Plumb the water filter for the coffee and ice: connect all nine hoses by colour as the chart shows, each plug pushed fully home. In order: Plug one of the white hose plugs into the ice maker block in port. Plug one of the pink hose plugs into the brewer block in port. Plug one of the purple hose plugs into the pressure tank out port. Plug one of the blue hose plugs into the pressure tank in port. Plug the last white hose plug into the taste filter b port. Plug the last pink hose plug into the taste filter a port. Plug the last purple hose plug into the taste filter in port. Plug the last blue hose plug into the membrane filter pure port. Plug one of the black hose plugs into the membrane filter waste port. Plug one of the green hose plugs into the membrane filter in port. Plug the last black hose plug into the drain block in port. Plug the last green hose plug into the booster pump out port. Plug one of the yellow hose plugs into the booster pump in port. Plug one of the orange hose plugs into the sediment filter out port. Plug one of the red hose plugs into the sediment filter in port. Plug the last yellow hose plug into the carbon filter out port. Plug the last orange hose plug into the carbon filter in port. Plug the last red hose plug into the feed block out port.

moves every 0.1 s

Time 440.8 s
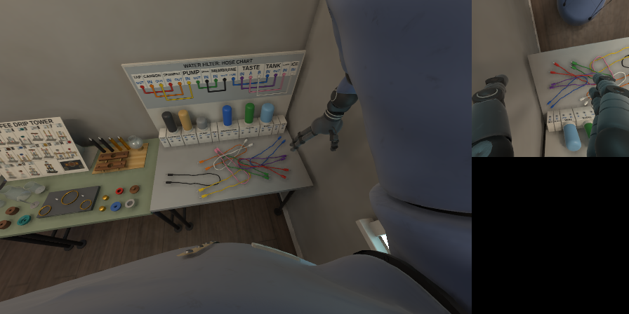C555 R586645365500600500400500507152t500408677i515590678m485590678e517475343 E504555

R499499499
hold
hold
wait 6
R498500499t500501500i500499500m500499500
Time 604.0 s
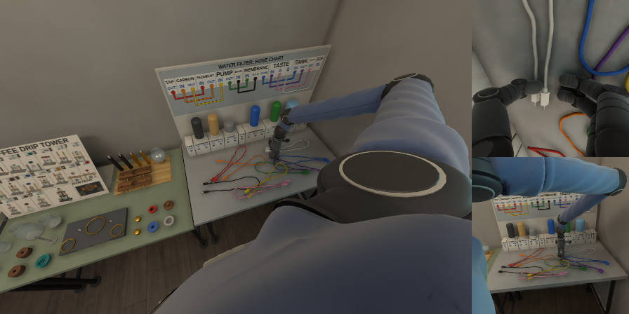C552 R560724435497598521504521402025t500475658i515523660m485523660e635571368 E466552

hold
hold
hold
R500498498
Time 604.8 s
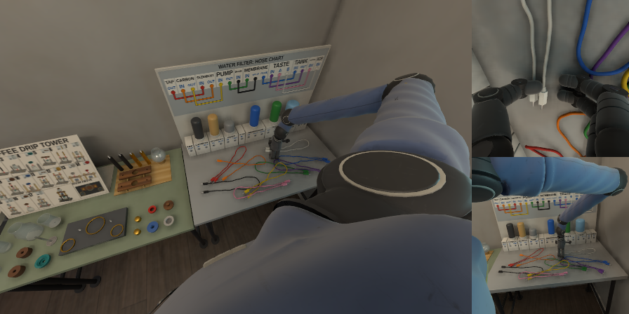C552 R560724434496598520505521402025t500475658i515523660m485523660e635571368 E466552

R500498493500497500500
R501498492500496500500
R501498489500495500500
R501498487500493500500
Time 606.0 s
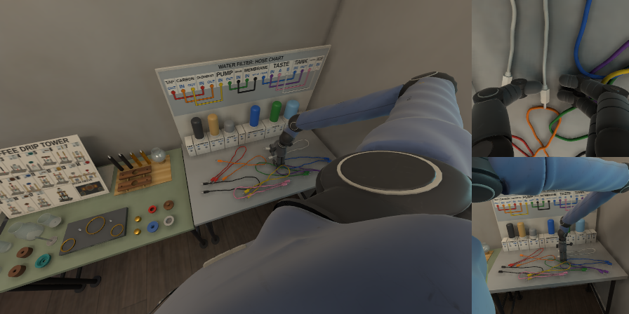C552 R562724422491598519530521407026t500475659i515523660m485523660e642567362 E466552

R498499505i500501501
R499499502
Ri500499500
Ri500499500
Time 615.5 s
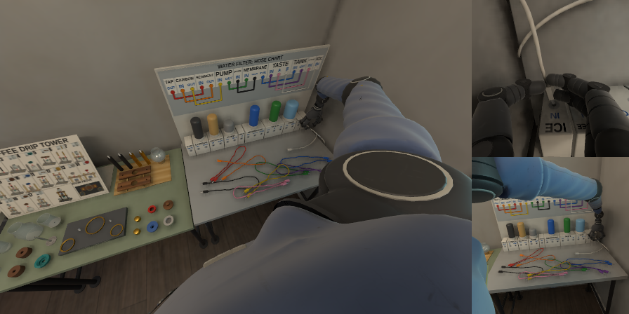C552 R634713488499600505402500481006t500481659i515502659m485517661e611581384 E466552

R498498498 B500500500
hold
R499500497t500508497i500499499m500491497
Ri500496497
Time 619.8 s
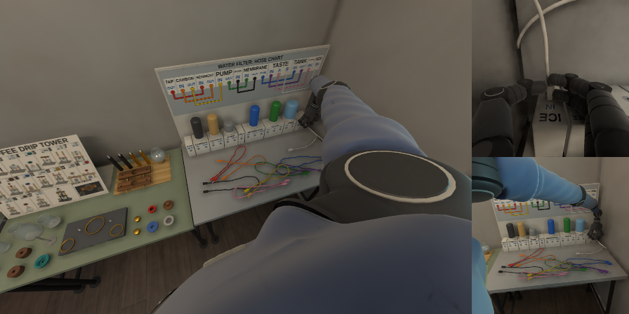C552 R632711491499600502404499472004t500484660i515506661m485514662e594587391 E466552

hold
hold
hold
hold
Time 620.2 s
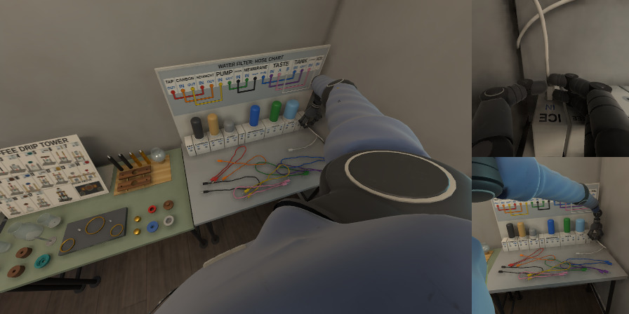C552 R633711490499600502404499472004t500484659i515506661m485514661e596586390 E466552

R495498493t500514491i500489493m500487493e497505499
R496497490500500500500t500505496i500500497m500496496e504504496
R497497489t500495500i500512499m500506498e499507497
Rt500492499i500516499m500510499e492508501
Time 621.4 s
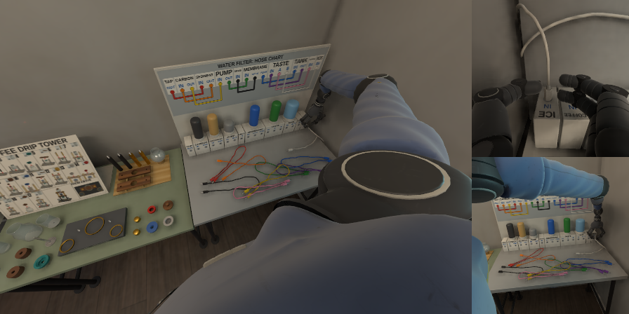C552 R633703482500600502404501470026t500475659i515524661m485523660e618576379 E466552

R506482467500493501500e538491474
R504485466500489501500e533490476
R492489468500479501500
R481494470499471500500
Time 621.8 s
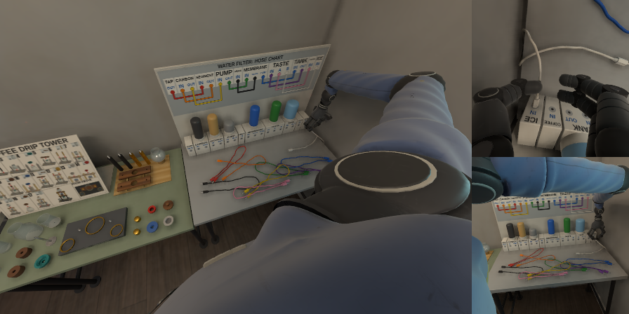C552 R632699468500600503415501448026t500475659i515524661m485523660e638568365 E466552

R473497472499468500500
R469499473499468501500
R469500474499469501500
R468500474500468501500
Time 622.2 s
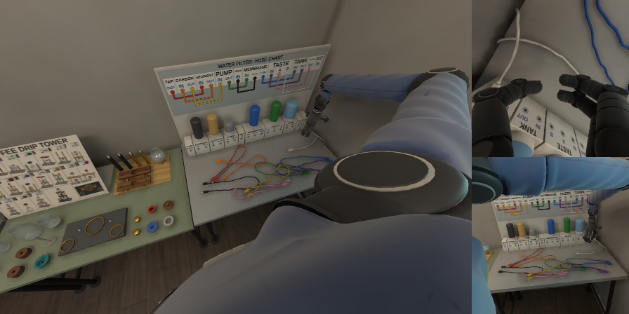C552 R620699458499600502445501417026t500475659i515524661m485523660e644563360 E466552

R469499474500468501500
R468499474499468500500
R467499475499469500500
R469501476499469501500
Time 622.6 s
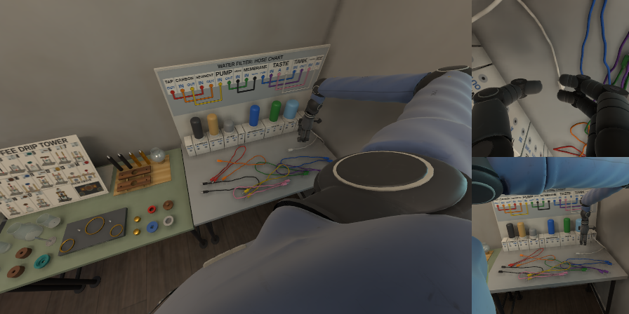C552 R604699446499600501497501400026t500475659i515524661m485523660e647561357 E466552

R474506478500468501500
R479514482500469500500
R488526488499471500500
R494534495499476501500
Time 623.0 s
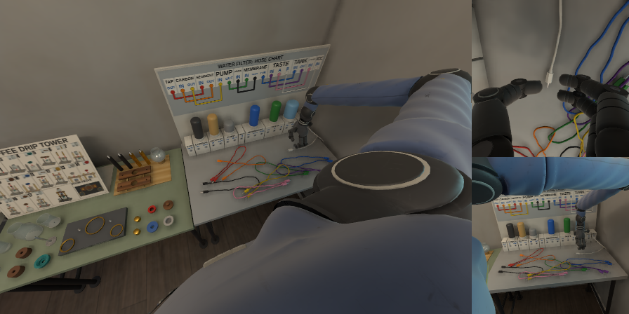C552 R597709440498600499542500409026t500475659i515524661m485523660e646563358 E466552

R498531498500486501500
R500521499501495500500
R500509498
hold
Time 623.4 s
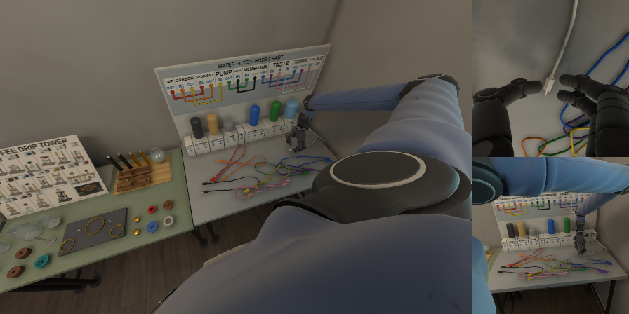C552 R596717439498600499550501413026t500475659i515524661m485523660e643568360 E466552

hold
R500498499
hold
hold
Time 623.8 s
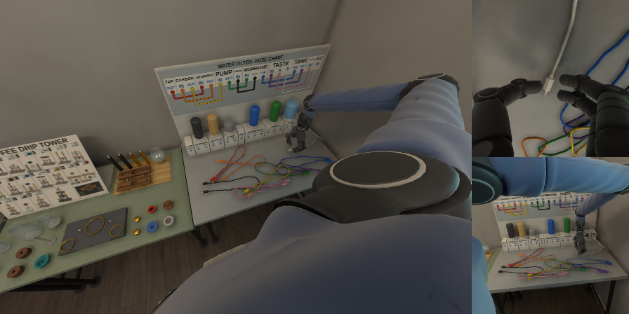C552 R597717439498600500550501413026t500475659i515524661m485523660e643568360 E466552

R500498500
R501498500
hold
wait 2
R500499499
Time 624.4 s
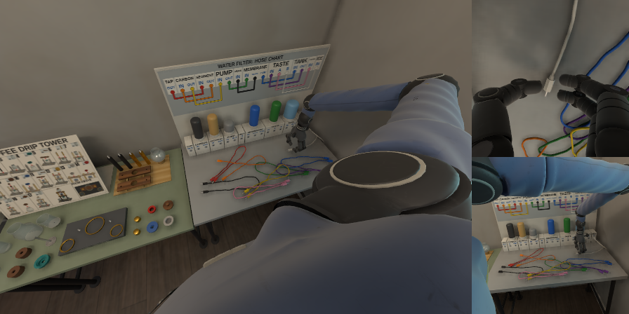C552 R597717440498600500550501413026t500475659i515524661m485523660e643568360 E466552

R500502500500502500500
R500504500500503500500
R501504499499503500500
R501503499
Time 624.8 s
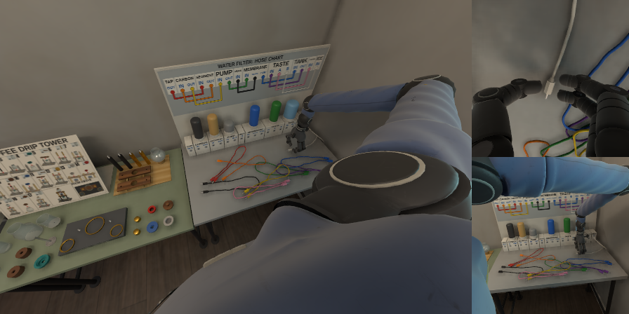C552 R597719440498600499546500411026t500475659i515524661m485523660e642569361 E466552

R500503499500501501500
R499503499
R500503499
R500504499
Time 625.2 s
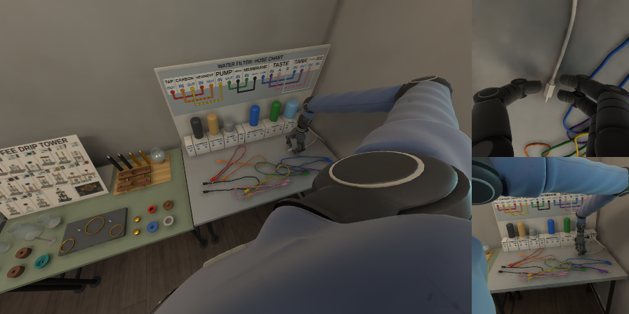C552 R597722440497600499546500411026t500475659i515524661m485523660e641570362 E466552

R499504499
R499504499
R500504498
R501503498
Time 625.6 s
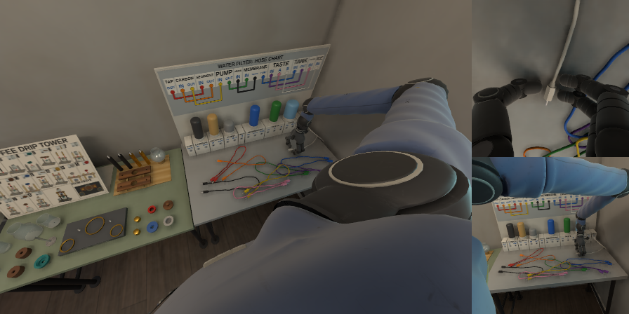C552 R597724440497600499546500411026t500475659i515524661m485523660e641572362 E466552

R500503499
R500503499
R500498499
hold
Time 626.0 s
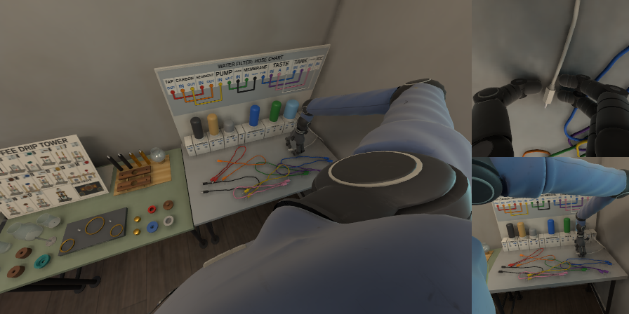C552 R598725440497600499546500411026t500475659i515523660m485523660e640572363 E466552

hold
R500498498
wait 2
Ri500499500
Rt500505500i500495500m500495500
hold
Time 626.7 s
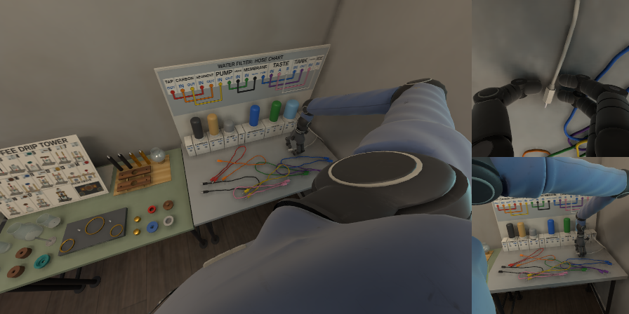C552 R598725440497600499546500411024t500476659i515522660m485522660e640572362 E466552

Ri500495500
Rt500503500i500495500m500495500
Rt500503500i500495500m500495500
Rt500503500i500495500
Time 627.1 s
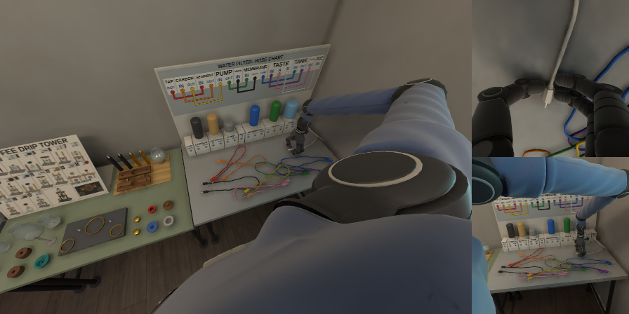C552 R598725440497600499546500411014t500480659i515517660m485517660e640572362 E466552

Rt500499500i500494500m500495500
R500499498i500494499m500501500
R499500498i500494499m500501500
R499501499i500494499
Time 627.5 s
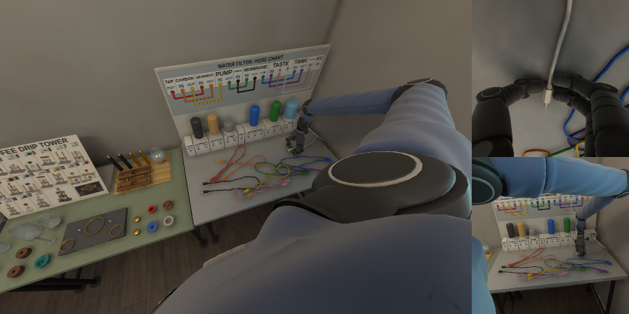C552 R598725440497600499546500411012t500479659i515512661m485515660e641572362 E466552

Ri500495500
Ri500495500
R500501499i500495500
Ri500495500
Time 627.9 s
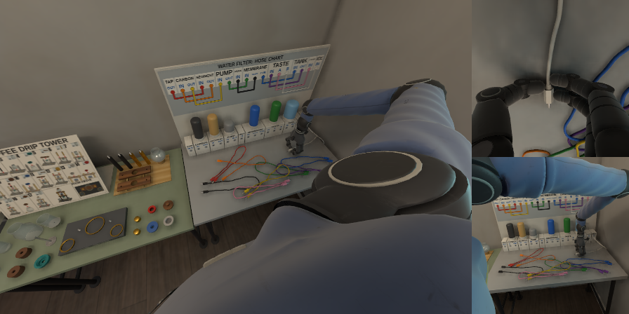C552 R598725440497600499546500411010t500479659i515507660m485516660e640572363 E466552

Rt500505499i500498499m500498499
Rt500510496i500495497m500493497
Rt500515492i500491494m500489494
Rt500512494i500492495m500490495
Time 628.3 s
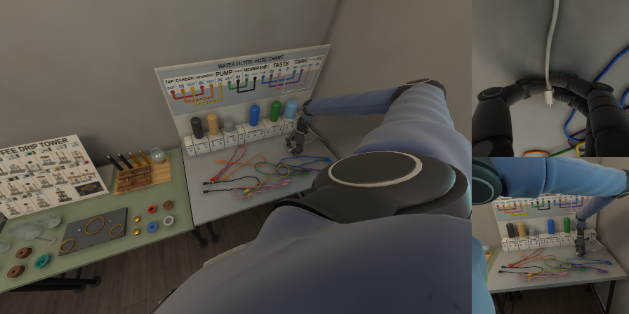C552 R598726440497600499546500411006t500482658i515506659m485516660e640572363 E466552

Ri500491495m500489495
Rt500512494
hold
Rt500513493i500491495m500488495
hold
R496492499500502499500
R492479499501505499500
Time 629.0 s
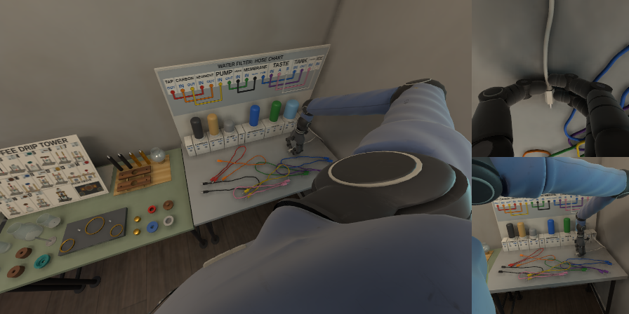C552 R597725440497600499544500410004t500484658i515504659m485515660e640572362 E466552

R488468499501508500500i500491495m500488495
R485464499500510500500t500510495i500493496m500490496
R478470499499512500500t500511494i500492496m500489495
R470481501499513500500t500513493i500490495m500488494
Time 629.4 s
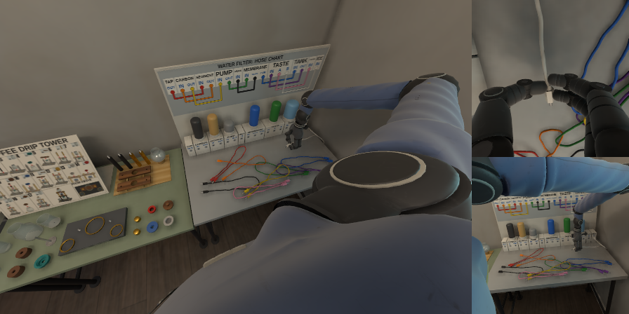C552 R590711440497600500530501405004t500483658i515505659m485515660e643567361 E466552

R463491502500513500500t500514492i500489494m500487494
R462497502500512499500
R461499501499512500500t500515492
R461499501500512500500
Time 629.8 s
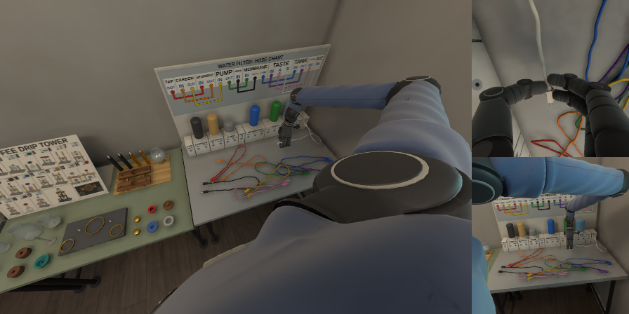C552 R576709441498600500513500401003t500484658i515504660m485515660e637572366 E466552

R465506501500512500500m500486493
R470517501500513500500i500489493
R477523501500511500500
R484523500500507500500
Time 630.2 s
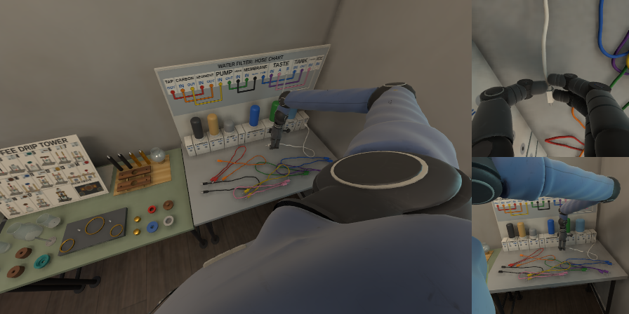C552 R561716442498600500492499400003t500484659i515504660m485515661e629580371 E466552

R490516499501504500500
Rt500513493i500490494m500487494
Rt500510495i500493496m500490496
R500497499500500500500t500507496i500495497m500492496
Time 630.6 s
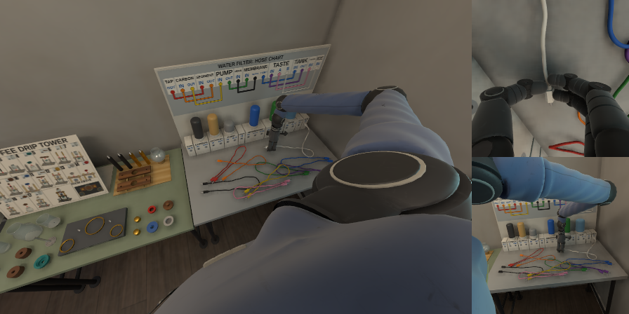C552 R558721442498600500489500401003t500484659i515504660m485515661e627583371 E466552

Ri500494497m500492496
R499499499
Rt500505498i500496498m500494498
hold
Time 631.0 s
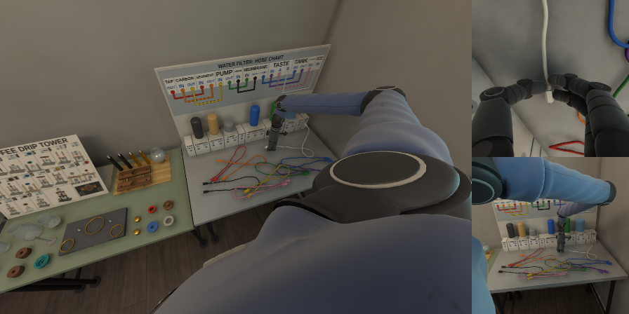C552 R558721442498600500489500401004t500483659i515505661m485515661e627583372 E466552

hold
R500501499
R500503499e495502503
R499504499
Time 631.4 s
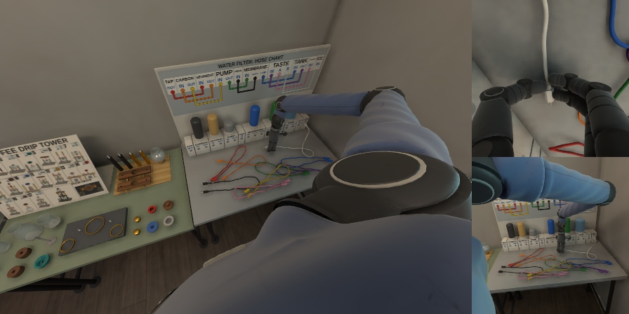C552 R558722442498600500489499401004t500483660i515505661m485515661e626583372 E466552

R499503499
R500504498
R501504499
R500498499i500496497
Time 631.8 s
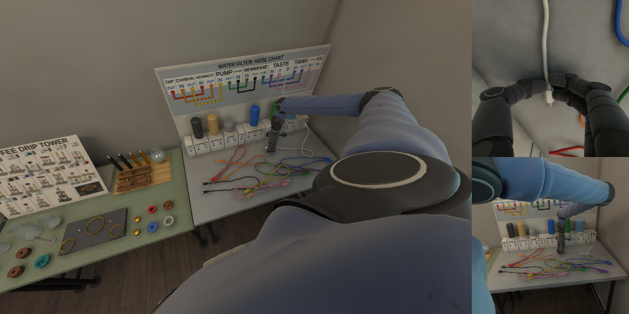C552 R558725443498600500489500401004t500483660i515505662m485514661e625584372 E466552

Rm500495498
Rt500505497
hold
hold
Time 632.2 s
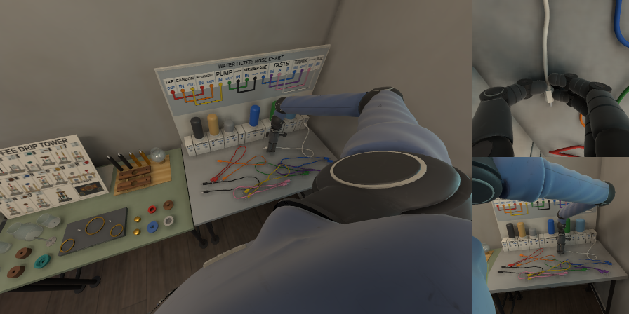C552 R558724443497600500489500401004t500483659i515505662m485514661e625584372 E466552

hold
hold
Rt500502498i500500498m500498498
Rt500493499i500513499m500508499
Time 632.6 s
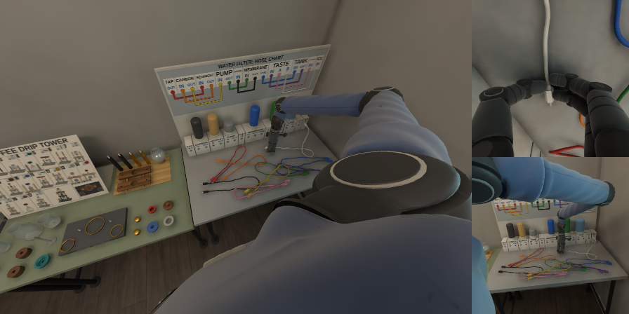C552 R558724443498600500489500401006t500482659i515507661m485515661e625584372 E466552

Rt500485500i500521499m500513499
Rt500483502i500518499m500517500
Ri500517500m500513500
Rt500495501
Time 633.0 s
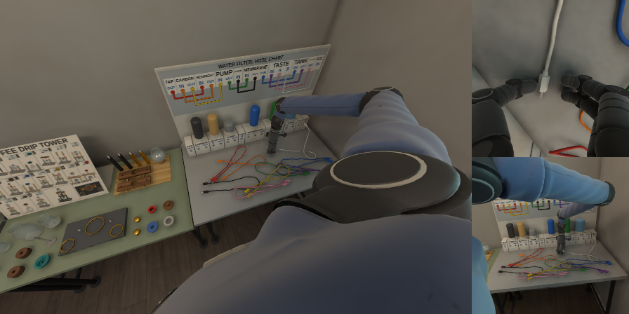C552 R558724443498600500489500401041t500466660i515528660m485531660e625584372 E466552

Ri500507500
Rt500500499
Rt500500498
hold
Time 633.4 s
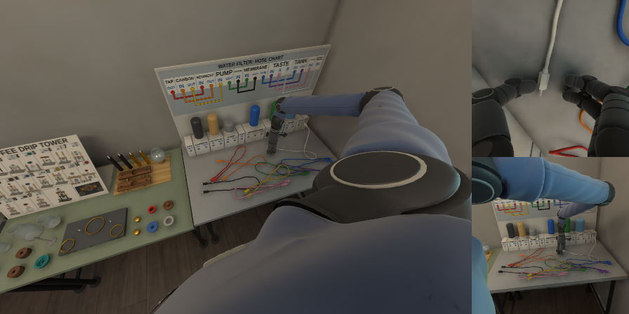C552 R558724443498600500489500401045t500465659i515533660m485533660e625584372 E466552

hold
hold
R500491498
R500483498
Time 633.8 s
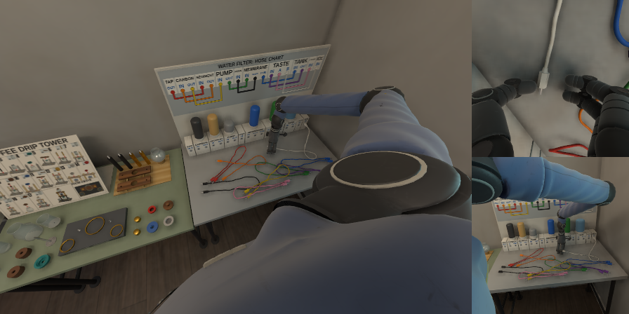C552 R558723442498600500489500401045t500465658i515533660m485533660e626583372 E466552

R500480499
R499483499
R499489499
hold
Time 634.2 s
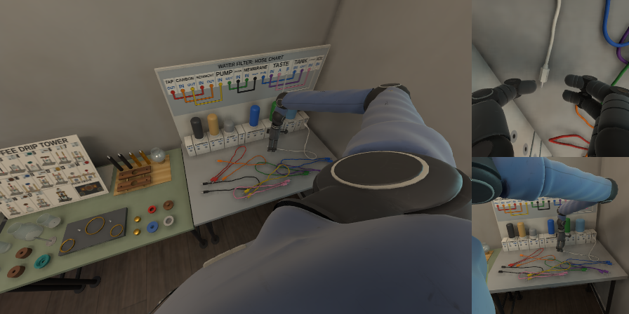C552 R558717443498600500489500401045t500465658i515533660m485533660e628581372 E466552

hold
hold
R499484498500507500500t500503500i500496500m500496500
R499469497500514500500t500510500i500495500m500495500
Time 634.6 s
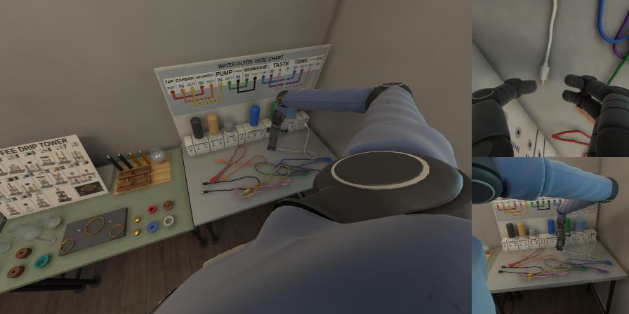C552 R558714442498600500484500401044t500466658i515532660m485532660e628580371 E466552

R501463493499522500500t500506500i500495500m500495500
R501466486498528501500t500504500i500495500m500495500
R503477476498531501500t500502500i500495500m500495500
R504489465498532502500
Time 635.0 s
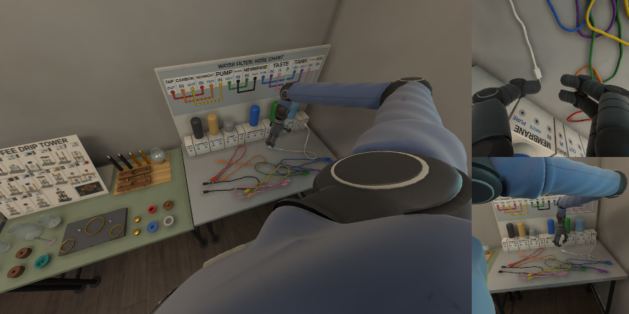C552 R559701435496600500442498419030t500473659i515525660m485525660e635573367 E466552

R505496459498531502500t500502500
R505498456498531502500t500500499i500498499
R505499456499531502500t500504498i500495498m500496498
R505499455499532503500t500500499i500499500m500499500
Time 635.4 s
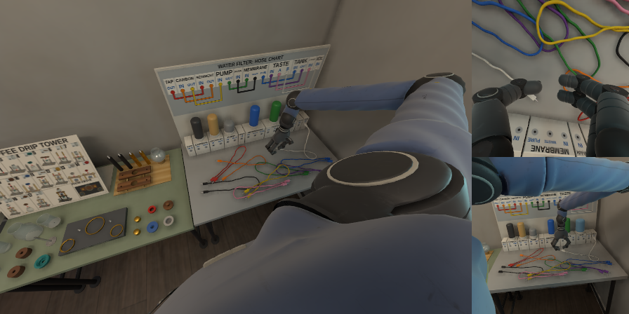C552 R561700416494600501410495456024t500475657i515522659m485522659e645566359 E466552

R505499456499531503500t500503499i500497499m500496499
R505499456499531503500t500499501i500502501m500501501
R505499455500532503500
R506499455500531503500
